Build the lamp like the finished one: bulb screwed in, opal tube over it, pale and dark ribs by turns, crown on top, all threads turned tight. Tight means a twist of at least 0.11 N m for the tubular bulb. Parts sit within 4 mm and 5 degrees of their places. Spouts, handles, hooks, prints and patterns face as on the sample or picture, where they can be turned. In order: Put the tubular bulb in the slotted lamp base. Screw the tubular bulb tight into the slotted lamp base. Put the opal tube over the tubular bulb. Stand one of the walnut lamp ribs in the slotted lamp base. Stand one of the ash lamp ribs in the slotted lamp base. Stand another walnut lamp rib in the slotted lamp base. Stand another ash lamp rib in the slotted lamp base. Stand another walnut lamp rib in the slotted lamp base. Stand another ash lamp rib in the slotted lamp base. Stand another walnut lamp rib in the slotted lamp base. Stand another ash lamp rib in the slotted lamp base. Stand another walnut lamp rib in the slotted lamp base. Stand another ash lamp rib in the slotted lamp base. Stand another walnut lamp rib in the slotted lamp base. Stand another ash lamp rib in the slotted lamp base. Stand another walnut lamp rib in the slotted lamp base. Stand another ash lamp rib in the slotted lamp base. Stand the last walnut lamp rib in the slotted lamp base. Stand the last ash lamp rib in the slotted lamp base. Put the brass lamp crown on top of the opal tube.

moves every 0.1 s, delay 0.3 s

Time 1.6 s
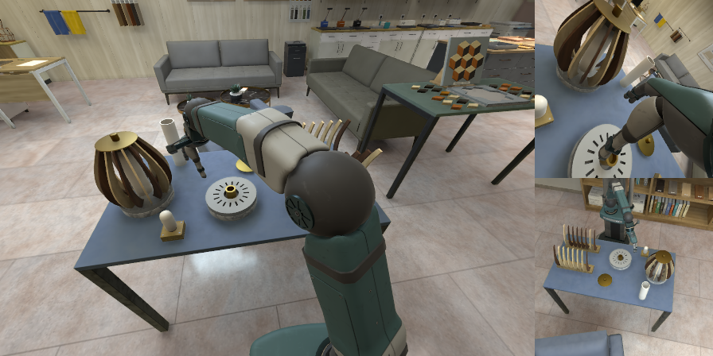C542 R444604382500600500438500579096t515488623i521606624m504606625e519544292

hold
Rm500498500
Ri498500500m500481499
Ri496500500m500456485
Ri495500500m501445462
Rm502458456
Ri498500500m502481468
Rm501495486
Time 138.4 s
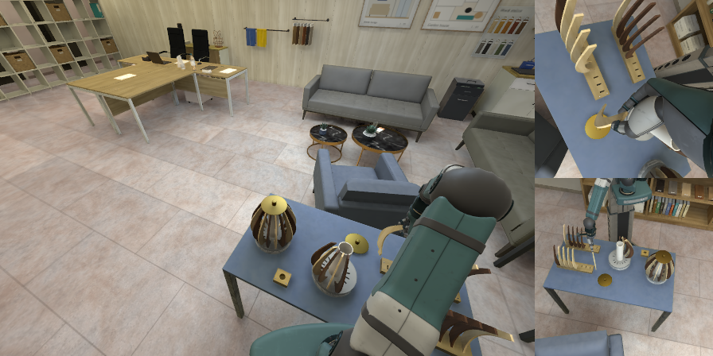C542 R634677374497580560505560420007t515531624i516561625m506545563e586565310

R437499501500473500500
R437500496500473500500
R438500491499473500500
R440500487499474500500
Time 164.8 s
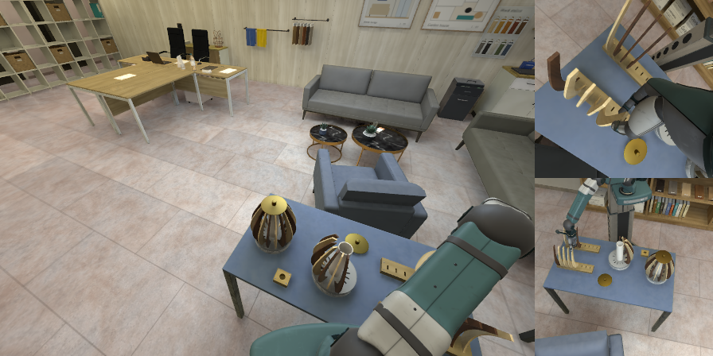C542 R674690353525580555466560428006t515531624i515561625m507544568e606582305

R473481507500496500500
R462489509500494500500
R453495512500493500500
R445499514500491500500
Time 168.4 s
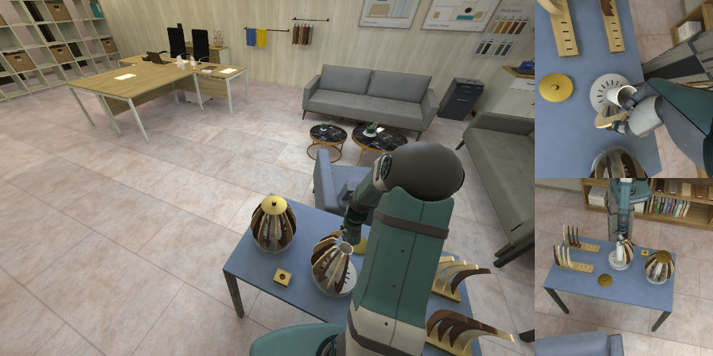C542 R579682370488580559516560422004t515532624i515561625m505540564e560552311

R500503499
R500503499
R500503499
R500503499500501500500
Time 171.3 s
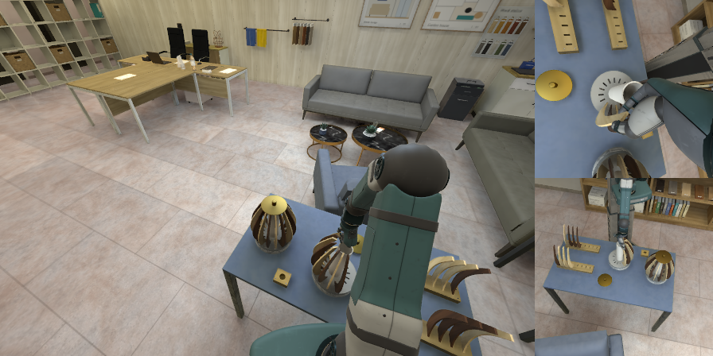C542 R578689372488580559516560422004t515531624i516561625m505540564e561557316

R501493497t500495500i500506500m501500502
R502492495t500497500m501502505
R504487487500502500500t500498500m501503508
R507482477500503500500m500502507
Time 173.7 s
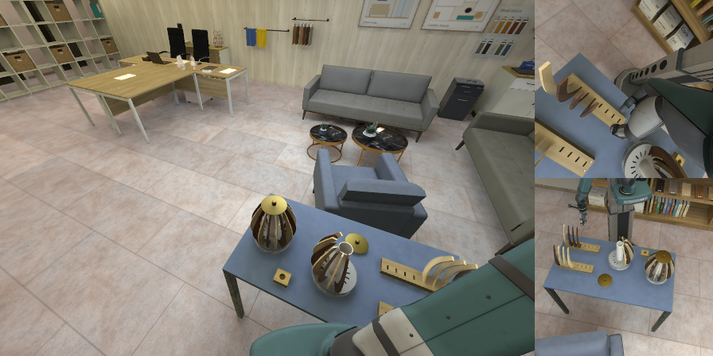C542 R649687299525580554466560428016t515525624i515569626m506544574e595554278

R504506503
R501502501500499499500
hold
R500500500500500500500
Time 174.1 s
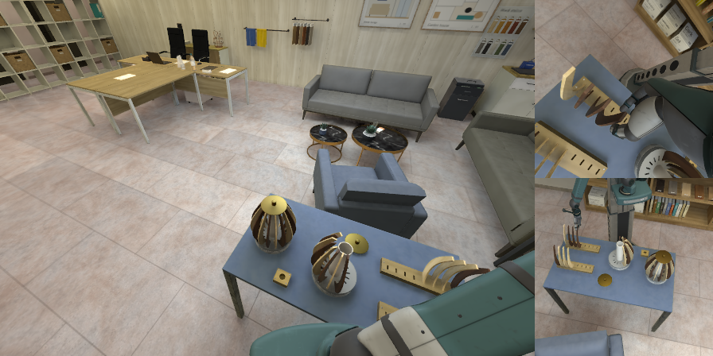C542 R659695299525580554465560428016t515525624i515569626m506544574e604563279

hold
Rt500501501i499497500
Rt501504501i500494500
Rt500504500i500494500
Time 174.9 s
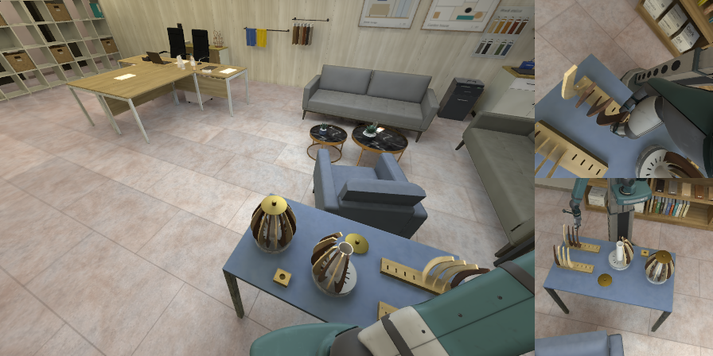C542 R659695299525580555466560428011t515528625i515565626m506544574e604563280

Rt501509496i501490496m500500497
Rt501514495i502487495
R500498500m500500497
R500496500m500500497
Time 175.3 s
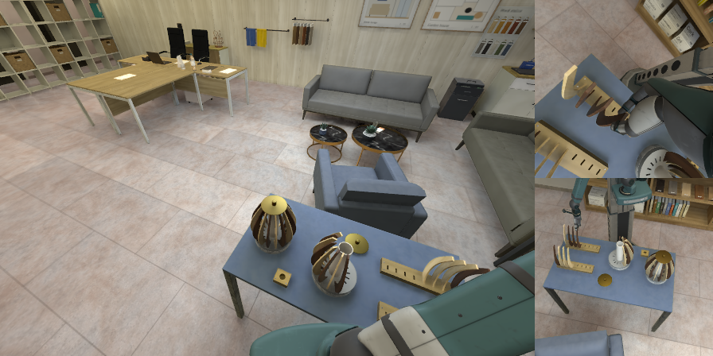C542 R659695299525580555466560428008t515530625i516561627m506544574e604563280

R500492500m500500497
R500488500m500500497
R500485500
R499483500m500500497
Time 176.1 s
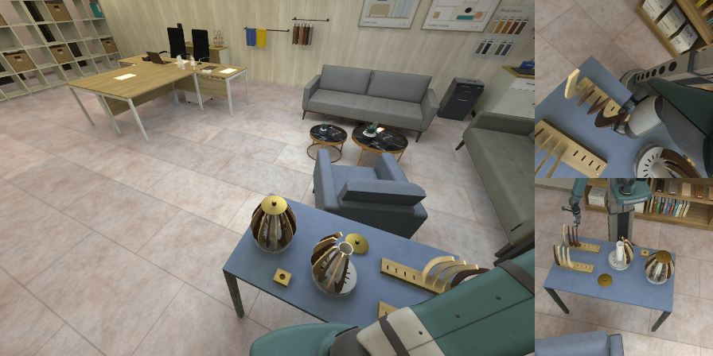C542 R659689299525580554466560428006t515531624i516560625m506544567e601559278

R473486528500498500500
R467494536500497500500
R460498543500496500500
R455500547500495500500
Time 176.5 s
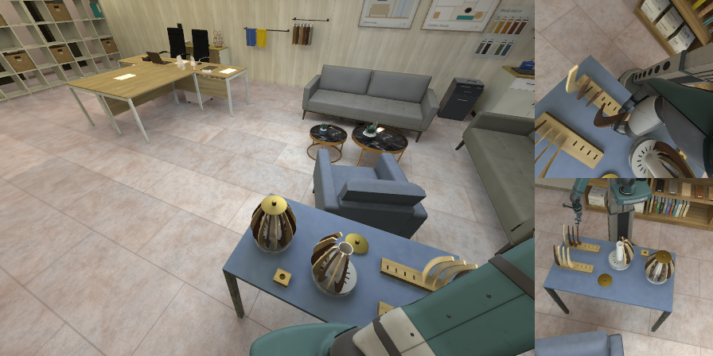C542 R654679304525580555467560427006t515531624i516561626m507544564e593553279

R453500549500494500500
R453500550500494500500
R453500550500494500500
R452500550500493500500
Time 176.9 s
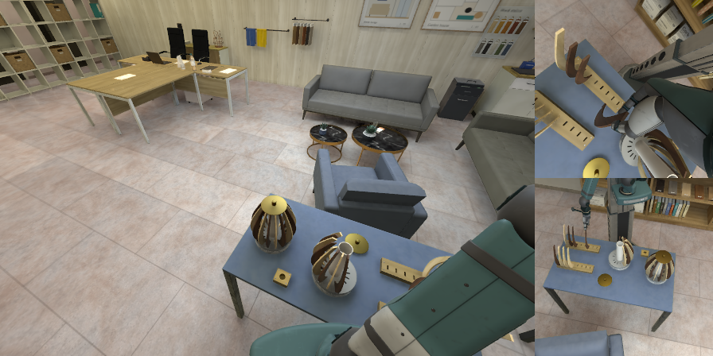C542 R638677321522580556471560426006t515531624i516561626m507544563e584549286

R452500550500493500500
R453500550500494500500
R453500550500494500500
R454500548500495500500
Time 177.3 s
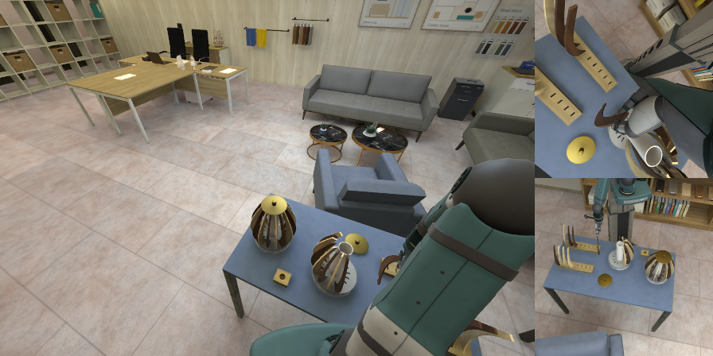C542 R618677342517580558477560424006t515531624i516561626m507544563e574548295

R458502541500496500500
R464504531500497500500
R471508518
R478511506501499500500
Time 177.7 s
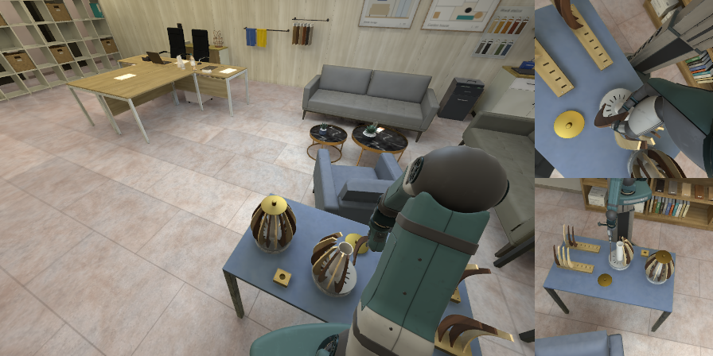C542 R598677363513580559483560422006t515531624i516561626m507544563e566550305

R486510498
R492507495500499500500
R497503496
hold
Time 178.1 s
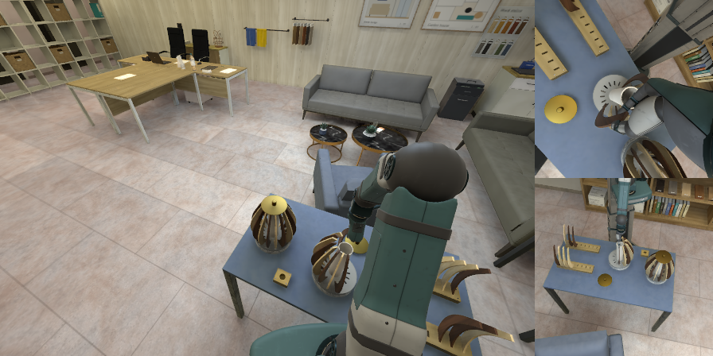C542 R585680371511580559485560421006t515531624i516561626m507544563e561553311

hold
Rm499497500
hold
hold
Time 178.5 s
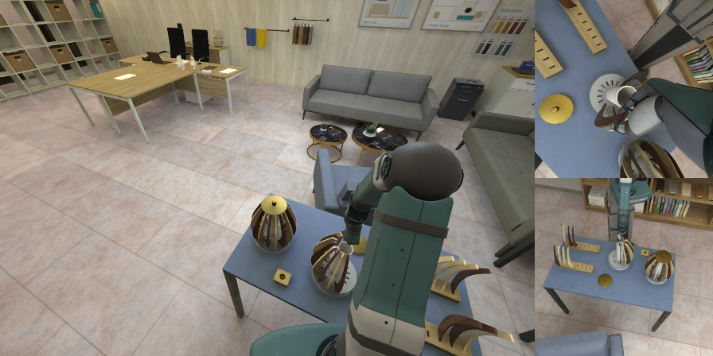C542 R583682370511580559486560421006t515531624i516561626m507544563e560553311

Rm499498500
hold
hold
hold
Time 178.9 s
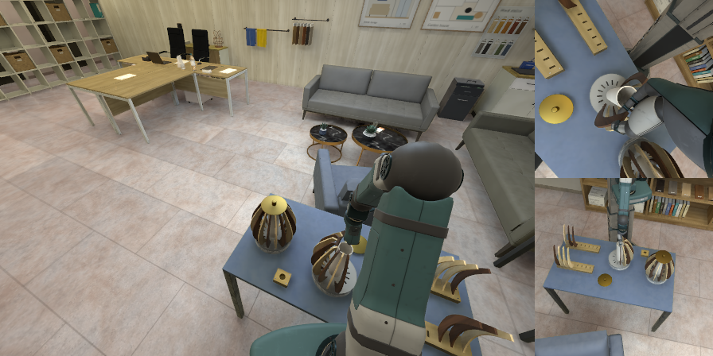C542 R583682370511580559486560421005t515531624i516561626m506541563e560553311

hold
hold
hold
hold
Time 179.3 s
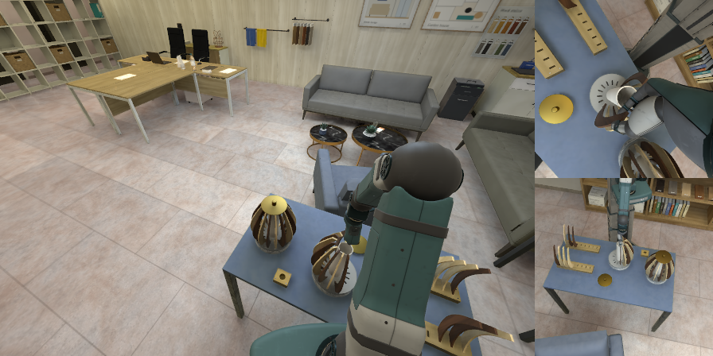C542 R583682370511580559486560421004t515531624i516561626m505540564e560553311

hold
R500501500
R500502500
R500503500
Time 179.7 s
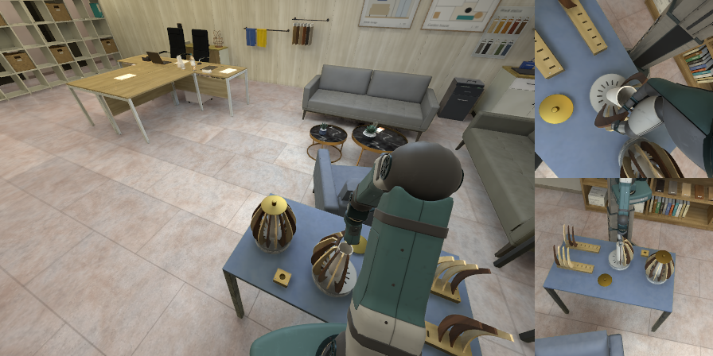C542 R583682370511580559486560421004t515531624i516561626m505540564e560553311

R500503500
R500503500
R500503500
R499503500
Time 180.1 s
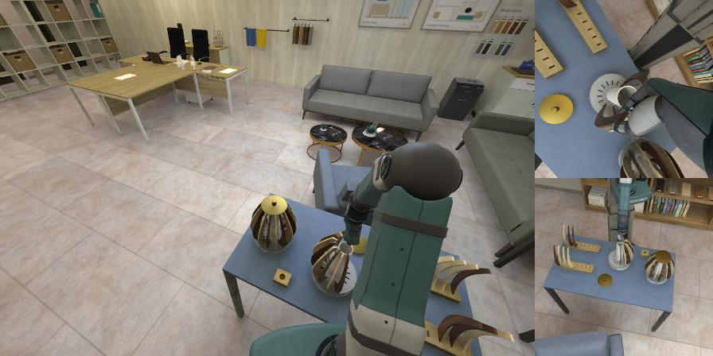C542 R583683370511580559486560421004t515531624i516561626m505540564e560553312

R499502500
R500502500
R500502499
R500502499
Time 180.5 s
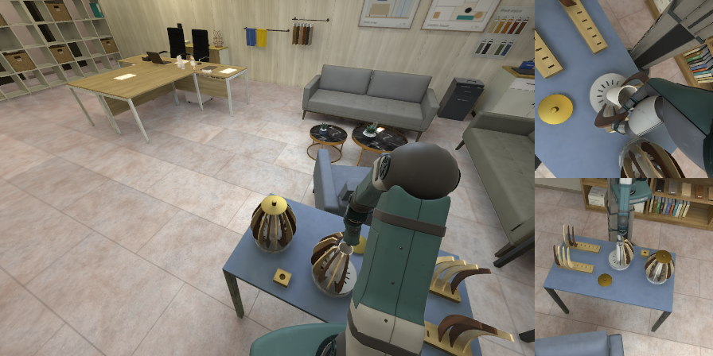C542 R583684370511580559486560421004t515531624i516561626m505540564e561554313

R500502499
R500502499
R500502500
R500503501
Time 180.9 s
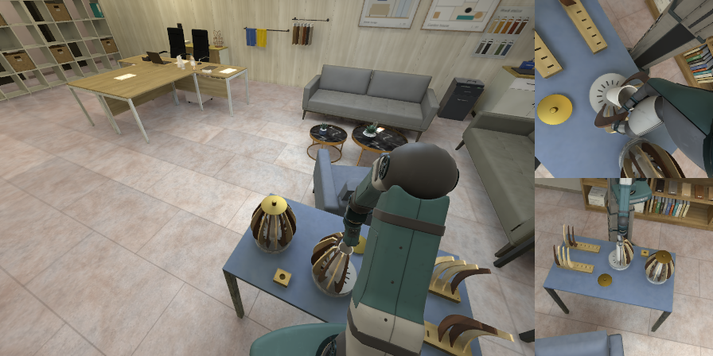C542 R583685370511580559486560421004t515531624i516561626m505540564e561554313

R500503502
R500504503
R501503504
R501503505
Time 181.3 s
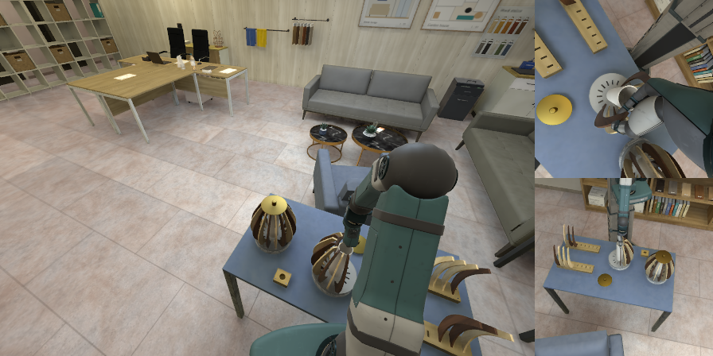C542 R583686370511580559486560421004t515531624i516561626m505540564e561555314

R501503504
R501504503
R502505502
R502504502
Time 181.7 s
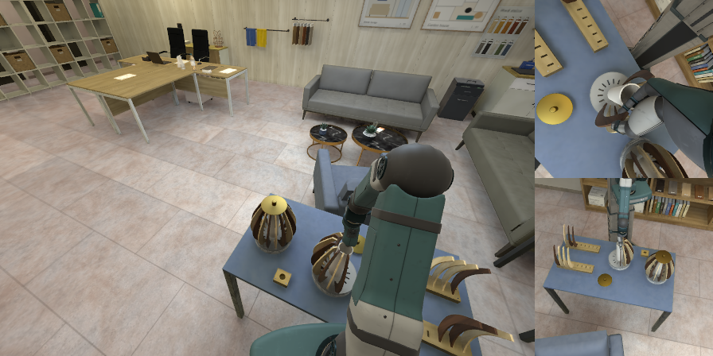C542 R583688371511580559486560421004t515531624i516561626m505540564e561556315

hold
hold
hold
R500499500t501508498i501492498
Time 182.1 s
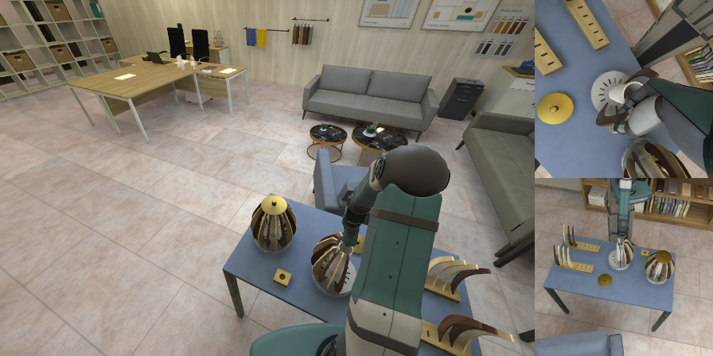C542 R584689372511580559486560421004t515531624i516561626m505540564e562558317

R500497500t500502500i500498500
R500496499t500498500i500501500
R500495499t500496500i500503500
R500493498t500494499i500507499m500500501
R500491496t500494499i500508499m501501504
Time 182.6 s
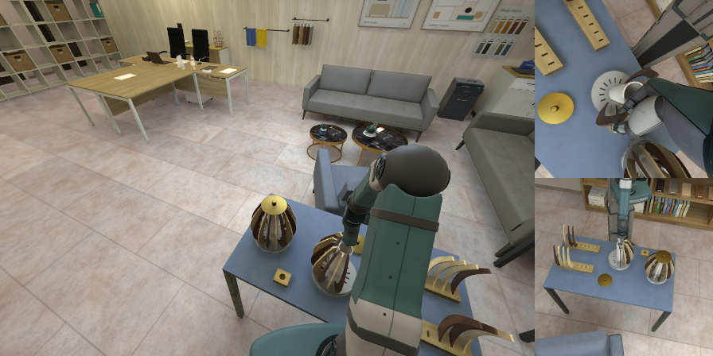C542 R584689372511580559486560421006t515530625i516562626m505540563e562558317

R502486493500501500500t500497500i500505500m501502507
R506483490500502500500m501501506
R515486489500503500500t500501500m500502505
R525492490500503500500t500501500i499499500m500501503
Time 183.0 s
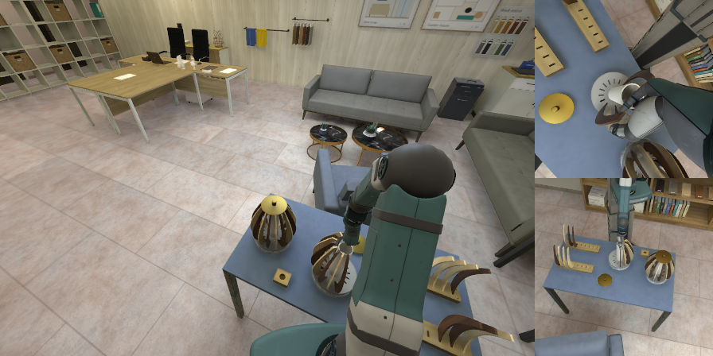C542 R584686371511580559486560421015t515524624i516569625m506540566e561556314

R536497489500505500500
R544499488500506500500m500501502
R553500485500507500500
R559500483500507500500
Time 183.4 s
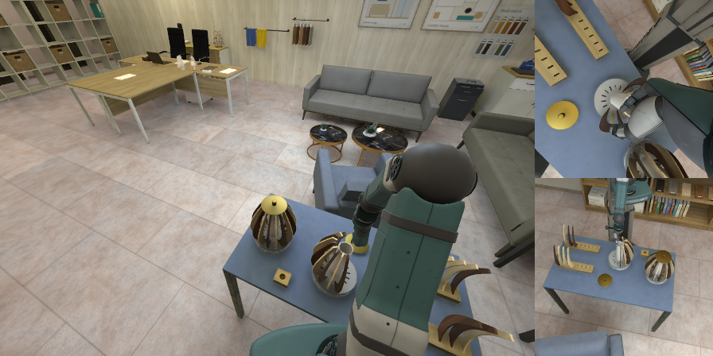C542 R592680367513580559483560422016t515524624i515570626m506542572e563552309

R562500482500507500500m500501501
R563500483500507500500m500501501
R564500483500507500500
R564500483500506500500
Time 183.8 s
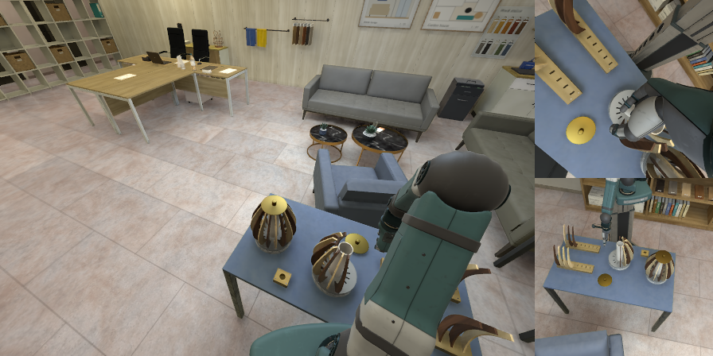C542 R614680360519580557475560424017t515525624i515569626m506543573e573554307

R564501483500505500500
R563502483500504499500
R562507486501503499500
R560513490
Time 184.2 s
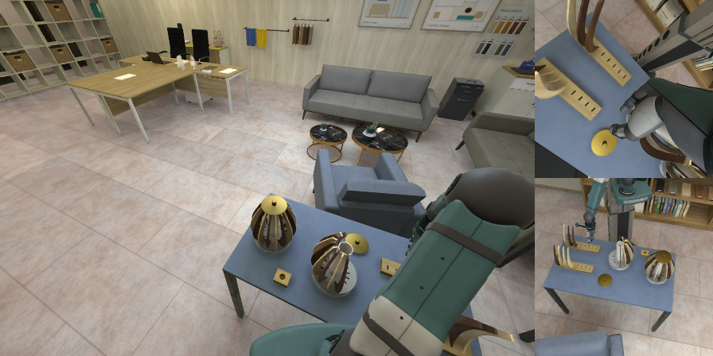C542 R641680353523580555468560426017t515525624i515569626m506543574e586559304

R554520495500501500500
R547524500
R536524503
R526521504501499499500
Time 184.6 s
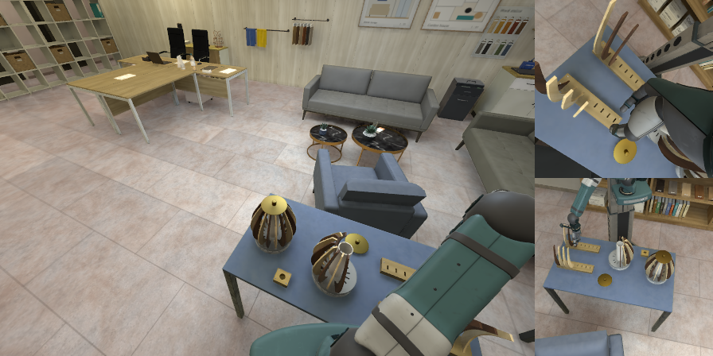C542 R667684348525580554466560428017t515525624i515569626m506543574e600570302

R515515505
R507510504
hold
hold
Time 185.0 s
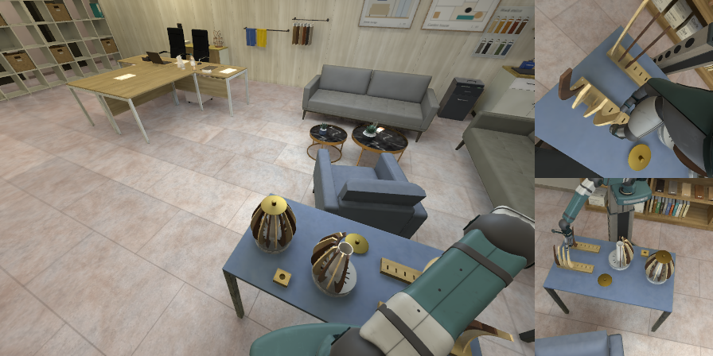C542 R681694348525580554466560427017t515525624i515569626m506543574e610586303

hold
hold
Rt500504500i500494500
hold
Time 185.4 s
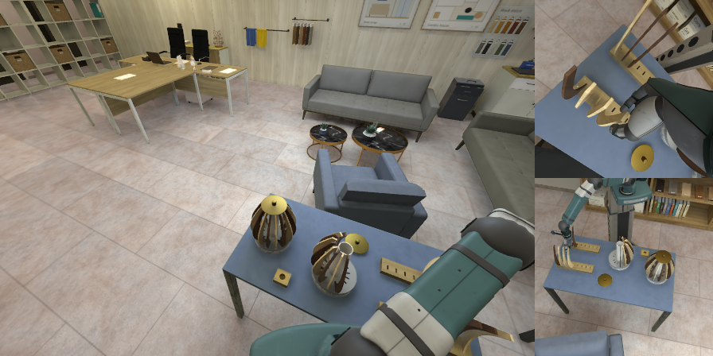C542 R682695349525580555466560428017t515525624i515569626m506543574e611590304

R500500500t500504500i501493500
Rt500504500i501493500
Rt500504500i501493500
Rt499500500i500497499
Rt500505499i501494498m500500499
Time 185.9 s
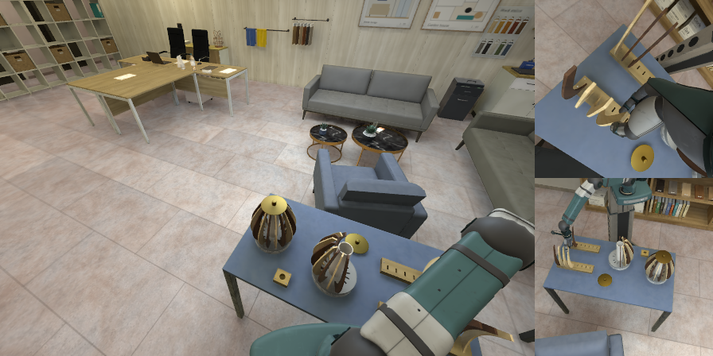C542 R682695349525580555466560428010t515528624i515564626m506544574e611590304

Rt501511497i502490496m500500497
Rt502514496i502488496
R500498500m500500497
R500495500t501514496i501487496m500500497
